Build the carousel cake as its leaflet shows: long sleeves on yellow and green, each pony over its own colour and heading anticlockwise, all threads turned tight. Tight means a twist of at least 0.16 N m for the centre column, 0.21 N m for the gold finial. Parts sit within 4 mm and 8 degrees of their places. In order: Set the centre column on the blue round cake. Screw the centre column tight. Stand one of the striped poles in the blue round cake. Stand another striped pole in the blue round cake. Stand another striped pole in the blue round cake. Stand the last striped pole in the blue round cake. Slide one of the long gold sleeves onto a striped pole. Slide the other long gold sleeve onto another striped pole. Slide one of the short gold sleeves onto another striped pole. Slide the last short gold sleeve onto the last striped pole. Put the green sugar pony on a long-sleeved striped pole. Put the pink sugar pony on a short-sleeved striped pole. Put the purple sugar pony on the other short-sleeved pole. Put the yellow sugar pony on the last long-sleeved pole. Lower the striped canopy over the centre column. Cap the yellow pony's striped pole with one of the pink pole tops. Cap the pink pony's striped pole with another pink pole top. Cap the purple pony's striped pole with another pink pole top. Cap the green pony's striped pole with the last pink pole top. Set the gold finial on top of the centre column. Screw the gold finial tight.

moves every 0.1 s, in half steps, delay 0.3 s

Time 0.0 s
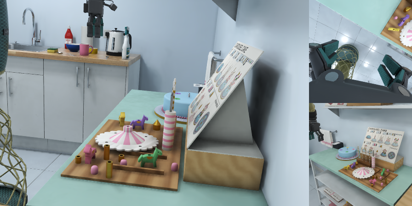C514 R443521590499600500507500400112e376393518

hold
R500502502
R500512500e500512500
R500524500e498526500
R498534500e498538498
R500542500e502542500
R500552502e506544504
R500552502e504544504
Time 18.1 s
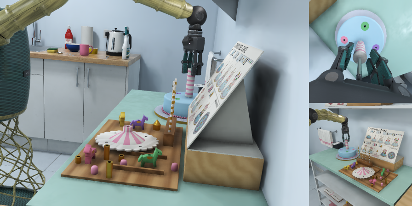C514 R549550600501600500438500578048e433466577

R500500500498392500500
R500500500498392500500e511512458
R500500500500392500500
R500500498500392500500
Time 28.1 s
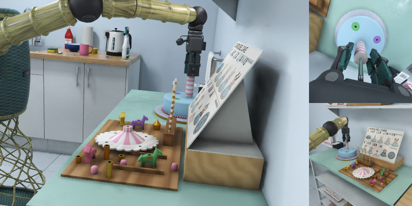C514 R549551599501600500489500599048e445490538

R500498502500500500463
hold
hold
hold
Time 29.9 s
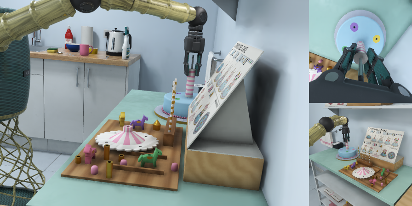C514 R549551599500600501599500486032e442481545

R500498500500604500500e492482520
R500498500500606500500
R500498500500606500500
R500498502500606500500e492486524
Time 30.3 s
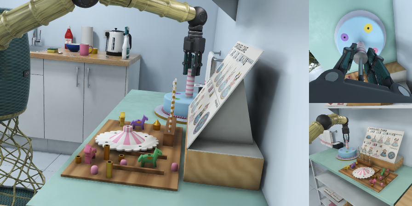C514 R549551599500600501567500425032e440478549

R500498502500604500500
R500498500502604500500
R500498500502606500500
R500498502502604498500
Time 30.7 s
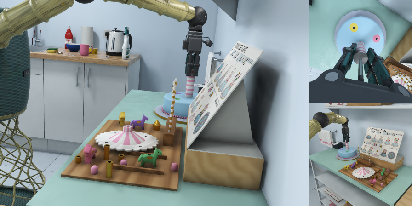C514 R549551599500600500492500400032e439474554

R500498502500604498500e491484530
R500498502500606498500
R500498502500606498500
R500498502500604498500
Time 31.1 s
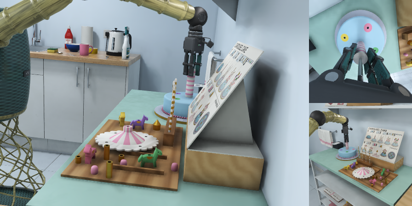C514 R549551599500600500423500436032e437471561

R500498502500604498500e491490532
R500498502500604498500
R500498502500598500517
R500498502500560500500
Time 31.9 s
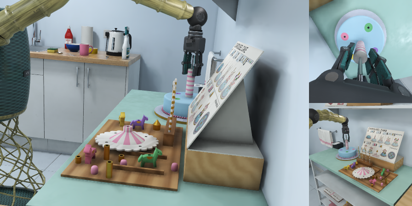C514 R549551600500600500428500570049e433467575

hold
hold
R498500500498456500500
R500500502498412500500
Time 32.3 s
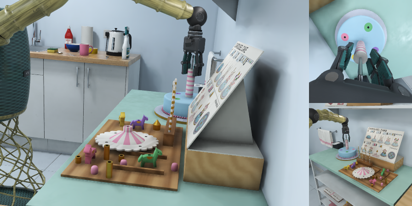C514 R549551599501600500428500570049e433467575

R500500500500396500500e509508458
R500500500500396500500
R500500498498396500500
R500498500498396500500e509512464
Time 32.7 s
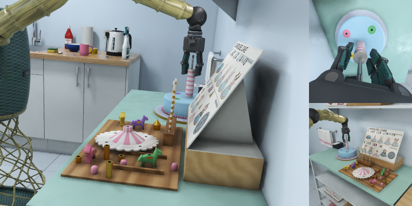C514 R549551599501600500406501534049e434468570

R500498502500396500500
R500500500500396500500
R498502500498394500500
R498500500498394500500e511516466
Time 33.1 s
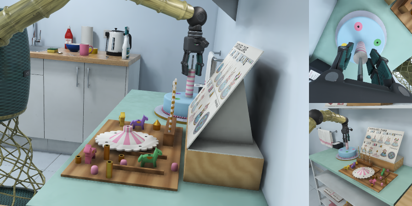C514 R549551599501600500406501465049e436469564

R500498500498396500500
R502500498500396500500
R500502502500396502500e511522472
R498500502498396500500
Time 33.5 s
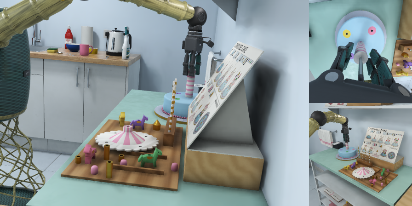C514 R549551600501600500460500408049e437472557

R500500500498396500500
R498500500498396500500e510522476
R500500500500396500500
R500500500500394500500
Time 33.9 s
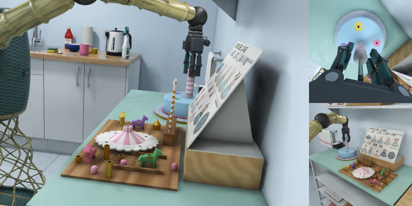C514 R549551599501600500546500411049e440477550

R500500500498394500500
R498500502498396500500e508522480
R498500502500396500500
R500502500500396500500
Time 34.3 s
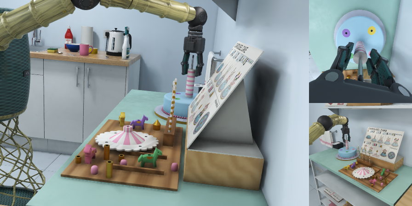C514 R549551599501600500593500462049e441480546

R500498500500396500500
R500500502498394500500e508524486
R500500500498394500500
R500502498498396500500
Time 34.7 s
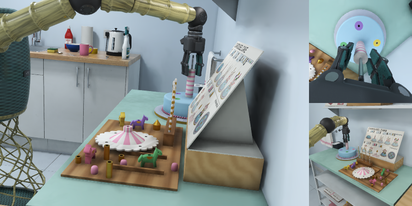C514 R549551599501600500587499549049e443485542

R500498500500396500500e506518488
R498500502500402500500
R500502500498440500500
R500500500500480500500
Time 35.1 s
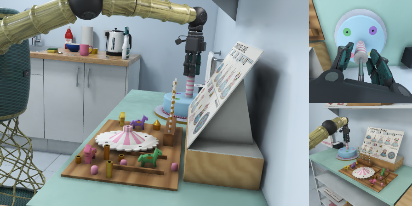C514 R549551599501600500526500597049e444490539

hold
R500498500500500500460
R500500500500500500460
R498500502500500500460
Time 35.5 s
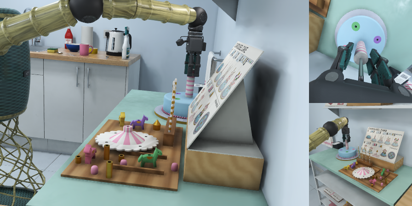C514 R549551599501600501489500599049e445491538

R498500502500500500463
hold
hold
hold
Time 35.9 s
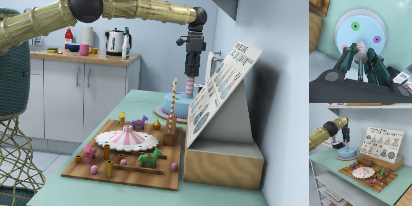C514 R549551599501600501488499599032e445491538

hold
R500500500500546500500e502498504
R500500500500590500500
R498500500500604500500
R498500500500604500500e494482510
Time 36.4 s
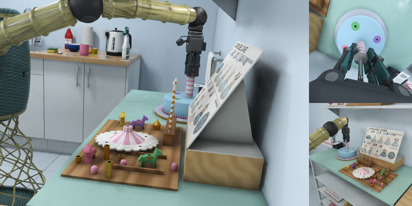C514 R549551599501600501502499600032e445490538

R500500500502604500500
R500500500502604500500
R500500502502606500500e494482512
R500500502500606500500
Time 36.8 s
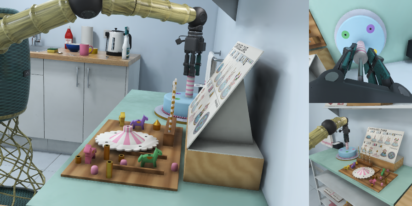C514 R549551599501600500566500575032e444487540

R500500502500606500500
R500500502500604500500e492484516
R500498502500604500500
R500498500500606500500
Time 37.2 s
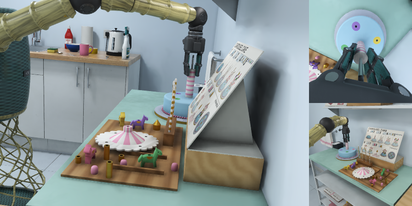C514 R549551599500600500600500495032e442482545

R500498502500606498500e492480518
R500498502500604500500
R500498502502604500500
R500498502500606498500
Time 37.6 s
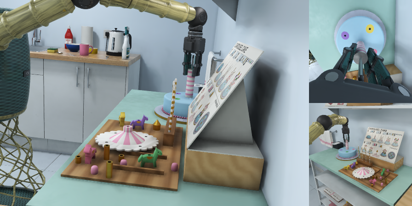C514 R549551599500600500566500425032e440478549

R500498502500606500500e492484524
R500498502502604500500
R500498502502604500500
R500498502502604498500
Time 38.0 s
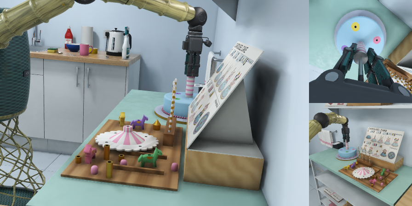C514 R549551599500600500492500400032e439474554

R500498502502604498500e491484528
R500498502500606498500
R500498502502606498500
R500498502502604498500e493486530
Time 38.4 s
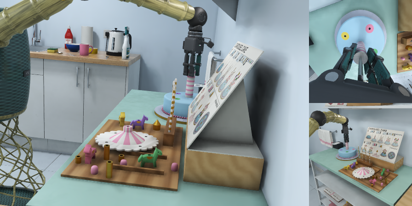C514 R549551599500600500423500436032e437471561

R500498502500604498500
R500498502500606498500
R500498502500606498500e491490534
R500498502500598500517
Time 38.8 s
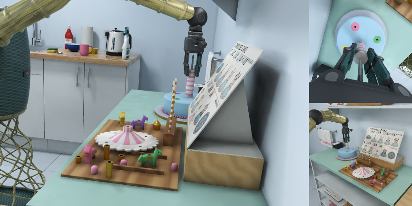C514 R549552599500600501400500500031e435469566

R500498502500560500500
hold
hold
R500500498500500500500
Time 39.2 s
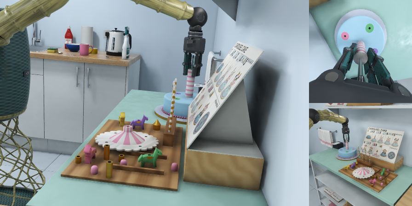C514 R549551599500600501427500568037e434468574

hold
R498500500
hold
hold
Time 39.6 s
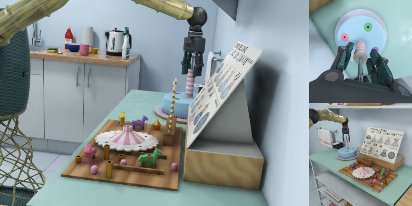C514 R549551599500600500429500570049e434467575

R500500500500456500500
R500500500498410500500
R500500498498394500500e507506460
R500500500500394500500
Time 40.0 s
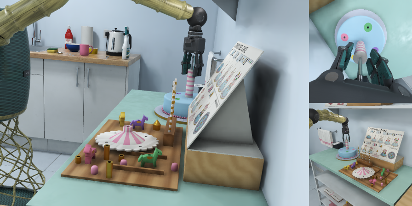C514 R549551599500600500420500560049e434467574

R500498500500394500500
R500498502500394500500
R500500502500394500500e509514462
R500502498498394500500
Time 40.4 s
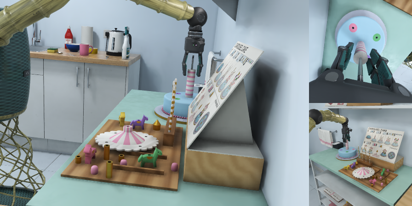C514 R549551599500600500400500494049e435468567

R500502498498394500500
R498498502500394500500e509516466
R498498502500394500500
R500500498500396500500
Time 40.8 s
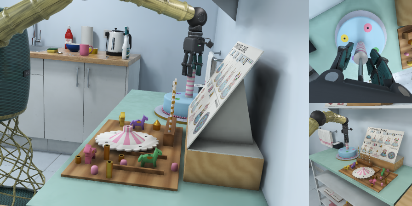C514 R549552599500600500444500417049e437472558

R500500500498394500500e509520474
R500500502498394500500
R500502500498394500500
R500500498500394500500
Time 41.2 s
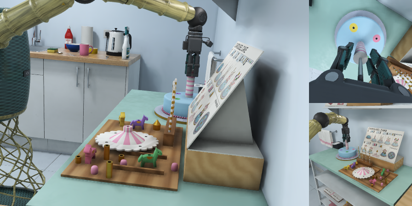C514 R549551599500600500511500401049e439474553

R498498500500394500500e509522474
R498500502498394500500
R500502500498394500500
R500500500500394500500e510522480
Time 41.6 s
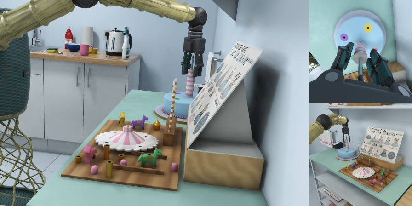C514 R549551599501600500585500448049e441480547

R500500500500394500500
R500500500498394500500
R500500502498394500500e508520486
R498500502500394500500
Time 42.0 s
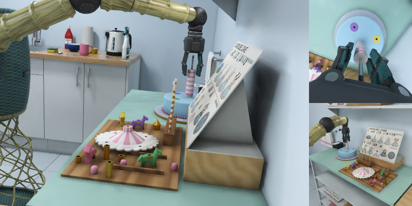C514 R549551599500600500599500516049e442483544

R500502498500394500500
R500500500500402500500e506520490
R500500502498440500500
hold
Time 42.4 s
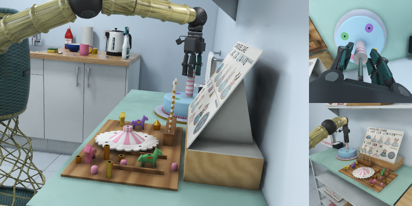C514 R549551599500600500556499583049e444487540

R500498500500498500500
R498498500500500500460
R498498500500500500460
R500500500500500500460
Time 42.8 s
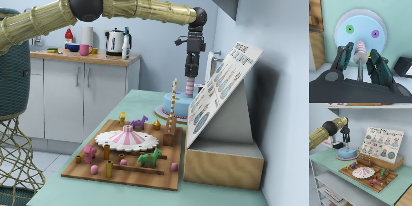C514 R549551599500600500523500597049e445490539

R500500500500500500465
hold
hold
R500500500500544500500
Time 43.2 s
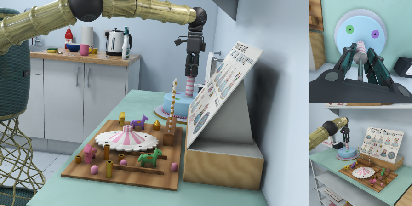C514 R549551599500600500522500597031e444490539

R500500500500586500500e496486508
R500500500502602500500
R500500500502602500500
R500500500500602500500e494486512
R500500502500602498500
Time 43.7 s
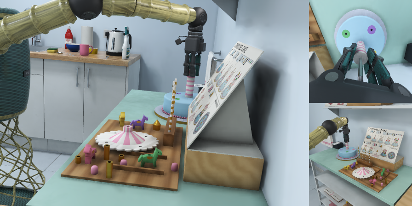C514 R549551599500600500560500580031e444488540

R500500500500602498500
R500500500500602500500
R500500500500602500500e492482514
R500500500500602498500
